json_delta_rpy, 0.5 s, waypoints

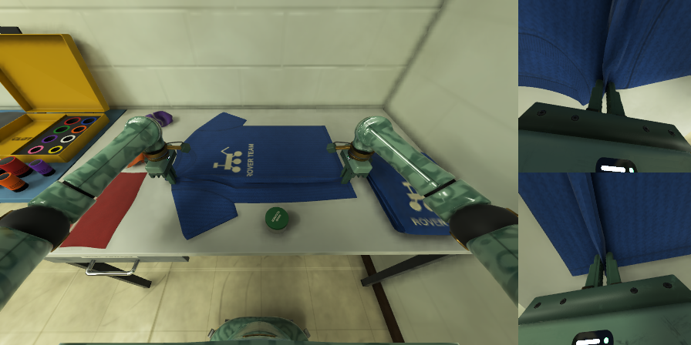R 569 -308 814, 0 0 -100, 100 1 0, 8. L 568 312 814, 0 0 -100, -100 -1 0, 9. Base. Head 0 49. Camera 172 0 1302, 66 0 -75, 0 -100 0

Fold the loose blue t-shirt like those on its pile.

{"right": {"position": {"x": 0.6, "y": -1.2, "z": 19.6}, "rotation": {"roll": -0.1, "pitch": -0.4, "yaw": 0.0}, "grip": 0.02}, "left": {"position": {"x": 0.6, "y": 1.2, "z": 20.5}, "rotation": {"roll": 0.2, "pitch": 0.2, "yaw": 0.1}, "grip": 0.03}, "base": {"forward": 0.4, "left": -0.1, "turn_left": 0.0}, "head": {"pan": -0.1, "tilt": 0.0}}
